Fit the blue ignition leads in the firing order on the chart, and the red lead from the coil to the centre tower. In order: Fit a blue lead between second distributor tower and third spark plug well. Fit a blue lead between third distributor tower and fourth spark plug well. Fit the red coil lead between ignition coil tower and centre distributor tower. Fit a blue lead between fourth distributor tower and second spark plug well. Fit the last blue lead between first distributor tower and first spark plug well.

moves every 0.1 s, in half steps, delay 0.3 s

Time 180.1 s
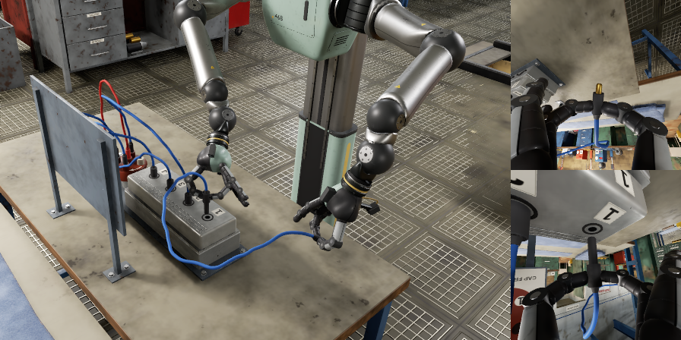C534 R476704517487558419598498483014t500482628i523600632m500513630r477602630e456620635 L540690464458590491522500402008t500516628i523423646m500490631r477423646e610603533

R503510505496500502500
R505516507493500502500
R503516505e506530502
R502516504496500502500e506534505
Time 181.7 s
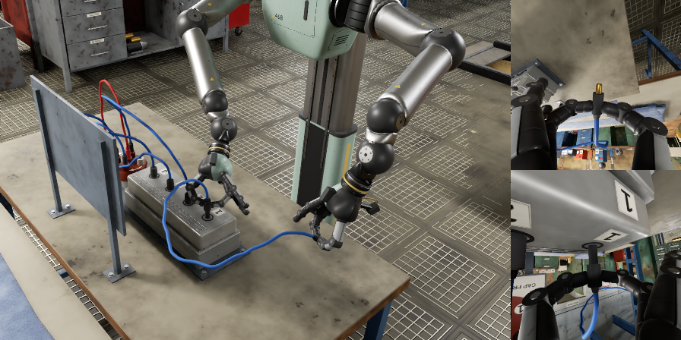C534 R477710518486554417598499483014t500482628i523600632m500513630r477602630e457628637 L540690464458590491522500402008t500516628i523423646m500490631r477423646e610602533

R502506504502500501500
R502514504
R502522504
R500528506e513530503
R499530504e513534506
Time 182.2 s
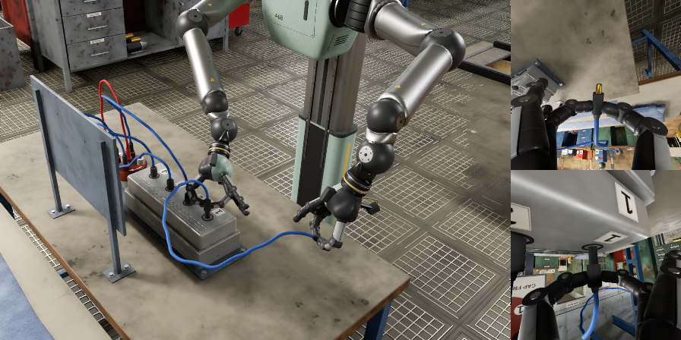C534 R477712518486555418598499483014t500482628i523600632m500513630r477602630e458629637 L540690464458590491522500402008t500516628i523423646m500490631r477423646e610602533

R499536507e517534502
R500538506e520532499
R500534506
R500524506
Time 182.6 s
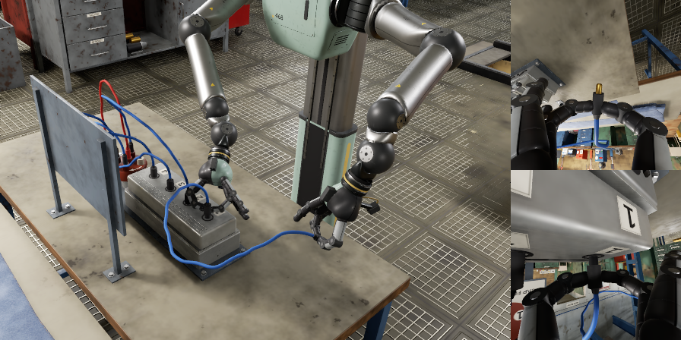C534 R477716518486554417598499483014t500482628i523600632m500513630r477602630e460634637 L540690464458590491522500402008t500516628i523423646m500490631r477423646e610603533

hold
hold
hold
R500512506
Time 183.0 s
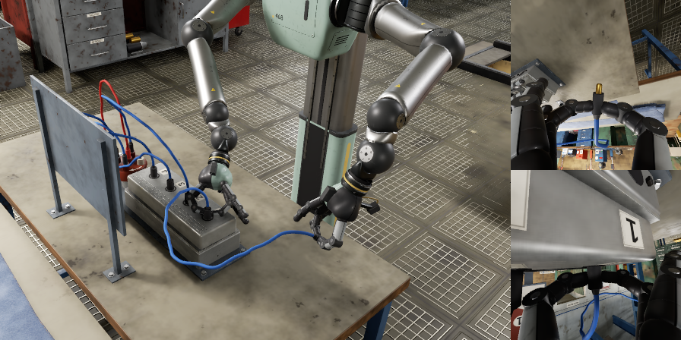C534 R477718517486554417598499483014t500482627i523600632m500513629r477602630e461636637 L540690464458590491522500402008t500516628i523423646m500490631r477423646e610603532

R500506506
R499500504
R500494503
R500494503
R500494503500500500500
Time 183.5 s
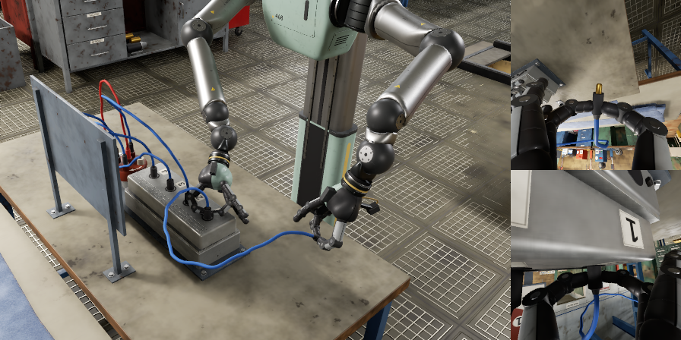C534 R477718517486555418598499483014t500482628i523600631m500513630r477602630e460635637 L540690464458590491522500402008t500516628i523423646m500490631r477423646e610603532

hold
Lt500492496m500514491r500499499
hold
hold
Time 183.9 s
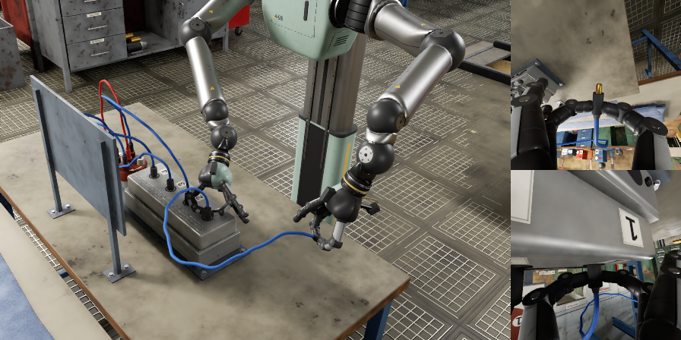C534 R477717518486556418599500483014t500482628i523600631m500514630r477602630e460635637 L540690463458590491522500402008t500516628i523423646m500490631r477423646e610603533

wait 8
Rr500503497
R500498503t500504498i500502498m500493497r500501499
R500500503t500499500i500501500m500499500r500501500
Rm500501500
R500500506t500499500 L498498506
R502494515t500499500i500499501r500499501 L487494521
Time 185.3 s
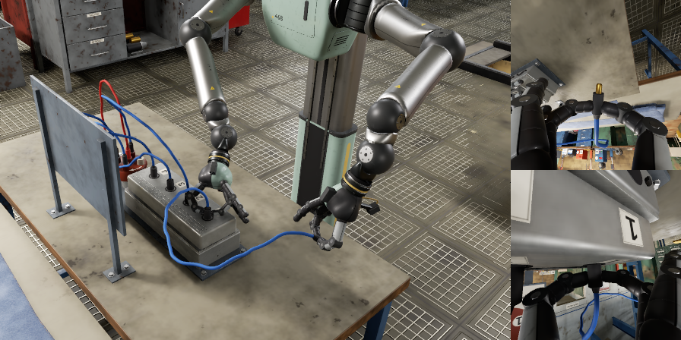C534 R477717518486555418598499483015t500482628i523600632m500514630r477602630e460635637 L540690464458590491522500402008t500516628i523423646m500490631r477422645e610603533

R505488528t500498500i500498502m500501500r500498502 L474490539
R507478541t500495500i500499501m500505500 L463484555
R506468551t500496500i500502498m500506500r500501499 L455482570500502500500e507494504
R507456559t500497501i500503497 L447480582e500490503
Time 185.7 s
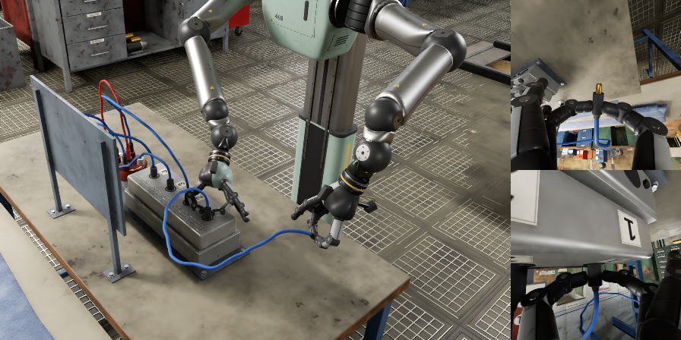C534 R478716520486555418598500483018t500480628i523600632m500515630r477601631e457634639 L537690467458590491522500402008t500516628i523423646m500490631r477422645e612603533

R499446568499500502500t500497501r500502498 L440478591500504500500
R484454579499496502500t500499501i500502498e441458547 L434478594
R463470588497494500500r500501499e437458557 L435480592500502500500t500490494m500517489
R448486590497492500500e438464568 L435478592500504500500t500491495m500516490
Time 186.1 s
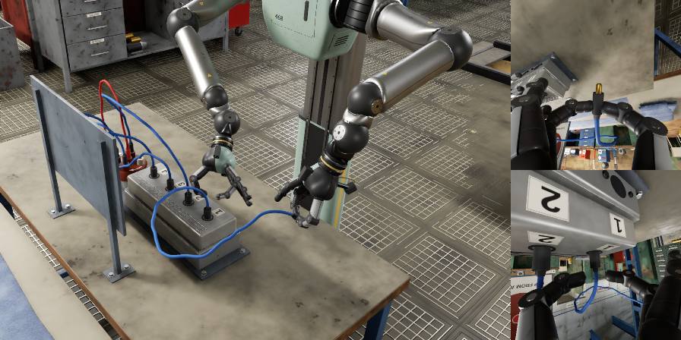C534 R479708532486555418599500483026t500477629i523601630m500521631r477602630e446627646 L526686483459591491520500402008t500516628i523423646m500490631r477422645e614601534

R438498592497490500500t500501500e439486585 L435480592t500489494m500518488
R435502592497490500500e443504599 L434480591t500487492m500521485
R435502592497492500500e449516610 L434484594500504500500t500485491m500524483
R437500591496492499500e458522618 L433486593t500484489m500526480
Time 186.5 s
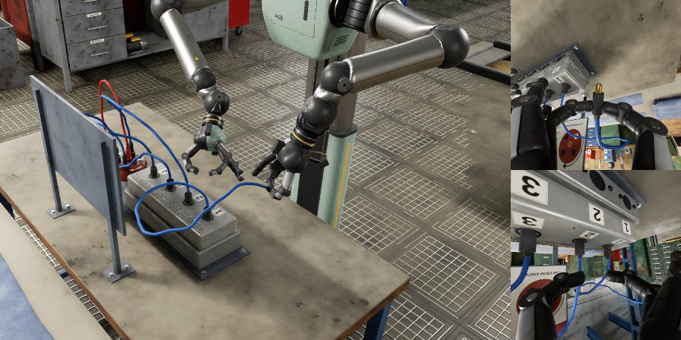C534 R469704551491554416599500489027t500476629i523602629m500521631r477602629e433619661 L511682503459591492518500402008t500516628i523423646m500490631r477422645e611599533

R437500591494490500500e468518616 L431488591502502501500t500482488m500528477
R438500589496490502500e477512618 L432490590
R435502589497490500500e485508614 L432494590
R435502590497490500500 L428496589500502500500
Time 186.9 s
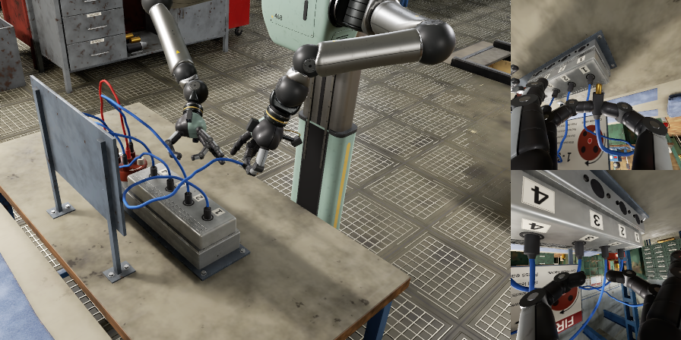C534 R455704570496552414600499495026t500477629i523602629m500521631r477602629e423623686 L496679523458591493517500401007t500515628i523423646m500490630r477422645e599597530

R438500589496492502500e500498603 L428498589
R438500589494492500500e505494600 L429500587
R437502591496490499500e509488587 L428502586
R437500588497490500500e511482576 L428502583
